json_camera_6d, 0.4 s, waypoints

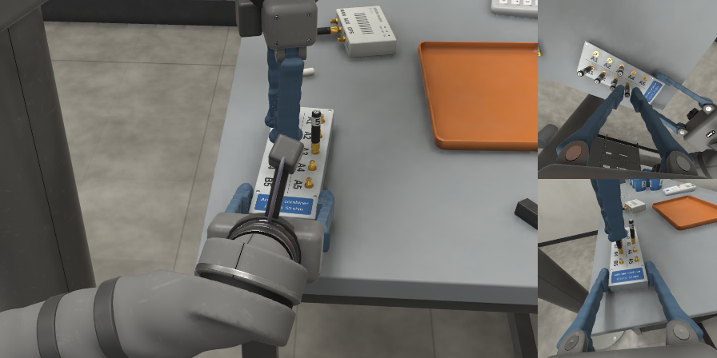R 16 27 887, 14 -24 96, 99 8 -12, 69. L 16 -59 899, 1 77 63, 16 62 -77, 13. Camera 604, -1 -78 -63
{"right": {"position": [0.016, 0.027, 0.887], "rotation": [0.053, -0.967, -0.248, 0.989, 0.084, -0.119], "gripper": 0.069}, "left": {"position": [0.016, -0.059, 0.899], "rotation": [0.988, -0.106, 0.115, 0.156, 0.624, -0.766], "gripper": 0.013}}

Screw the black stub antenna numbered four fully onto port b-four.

{"right": {"position": [0.016, 0.027, 0.887], "rotation": [0.052, -0.968, -0.247, 0.989, 0.083, -0.119], "gripper": 0.059}, "left": {"position": [0.015, -0.059, 0.900], "rotation": [0.358, -0.591, 0.723, 0.934, 0.221, -0.281], "gripper": 0.013}}
